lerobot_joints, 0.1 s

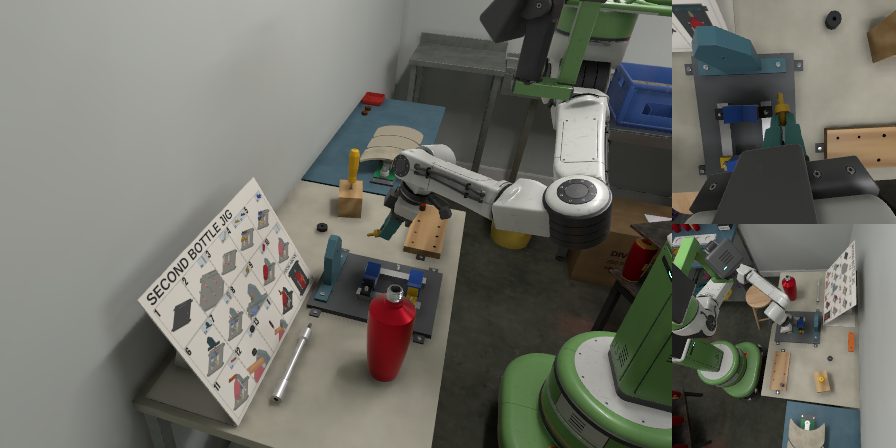R joints -96 76 109 127 -55 -66 -47, 661 140 124, 37 -3 -93, 13 -99 9, 9. Torso joints 496. Base. Camera 530 1092 797, 22 -79 -57, -96 -29 4
{"j1.pos": -95.6, "j2.pos": 75.7, "j3.pos": 109.0, "j4.pos": 127.3, "j5.pos": -55.3, "j6.pos": -65.7, "j7.pos": -46.9, "grip.pos": 9, "t1.pos": 496.0, "forward.pos": 0.0, "left.pos": 0.0, "turn_left.pos": 0.0}

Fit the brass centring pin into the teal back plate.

{"j1.pos": -102.1, "j2.pos": 74.9, "j3.pos": 112.0, "j4.pos": 126.4, "j5.pos": -48.4, "j6.pos": -56.0, "j7.pos": -40.3, "grip.pos": 0, "t1.pos": 495.3, "forward.pos": -0.1, "left.pos": 0.0, "turn_left.pos": 0.0}
